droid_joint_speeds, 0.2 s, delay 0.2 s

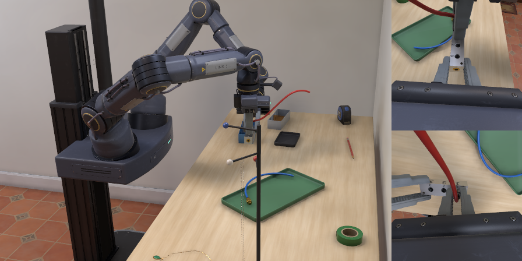R joints 19 50 61 81 -58 88 32, 523 -129 144, 1 0 -100, 25 -97 0, 13. L joints -16 44 -7 94 63 47 59, 516 -64 122, 9 -85 -52, -99 -10 -1, 25. Torso joints 449. Camera 818 -1571 734, -29 88 -37, 96 29 -4

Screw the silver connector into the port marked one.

[-0.09, -0.10, -0.21, -0.01, 0.14, -0.10, 1.55, 1.00, 0.00, 0.00, 0.00, 0.00, 0.00, 0.00, 0.00, 1.00, -0.001]
